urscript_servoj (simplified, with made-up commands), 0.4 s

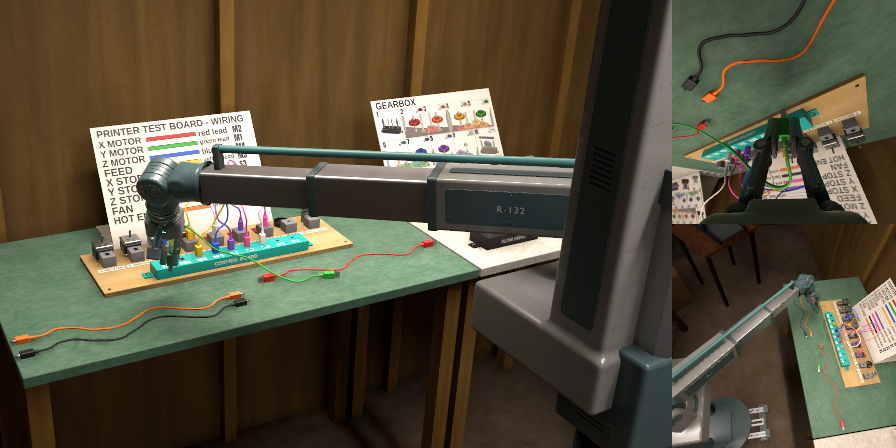R joints -42 84 196 194 -23 -76 77, 762 526 902, 37 -18 -91, 51 86 4, 13. Torso joints 708. Base. Camera -798 1046 1691, 79 -47 -40, -49 -87 4
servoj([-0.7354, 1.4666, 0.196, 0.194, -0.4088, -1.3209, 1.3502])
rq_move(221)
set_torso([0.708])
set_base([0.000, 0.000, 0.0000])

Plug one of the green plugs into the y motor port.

servoj([-0.6586, 1.4543, 0.220, 0.218, -0.3821, -1.0674, 0.8268])
rq_move(255)
